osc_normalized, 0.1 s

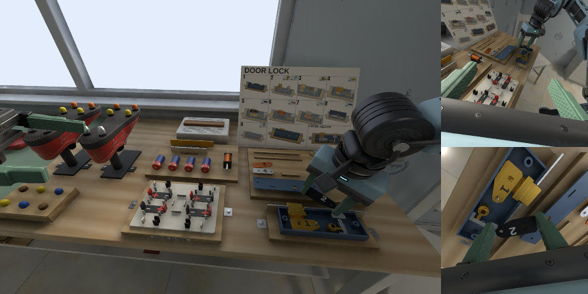R 432 -294 77, 16 -2 -99, 82 55 12, 63. L 495 168 250, 1 -96 -26, -100 -1 1, 110. Base. Camera 242 -19 399, 79 -18 -59, -22 -98 0

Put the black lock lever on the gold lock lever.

[-0.045, 0.057, -0.012, -0.014, 0.064, 0.246, 0.04, 0.000, 0.000, 0.000, 0.000, 0.000, 0.000, -1.00, 0.000, 0.000, 0.000]
